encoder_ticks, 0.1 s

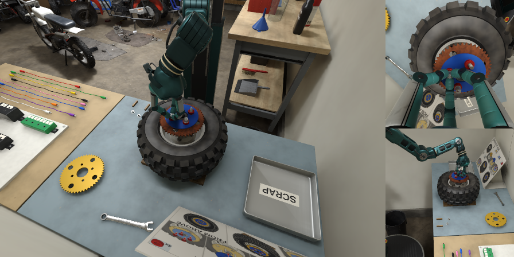R joints -11 37 68 -38 -92 -112, 598 30 218, -1 0 -100, -45 89 1, 7, tips 0 -12 152, 10 6 152, -11 6 152. Torso joints 835. Base. Camera 964 174 615, -63 -13 -77, -22 98 1
1926,2469,2817,1616,1006,779,7,0,-12,152,10,6,152,-11,6,152,835,0,0,2048

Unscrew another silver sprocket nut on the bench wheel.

1948,2402,2940,1739,1139,485,5,0,6,141,-13,-7,135,12,-7,135,835,0,0,2048
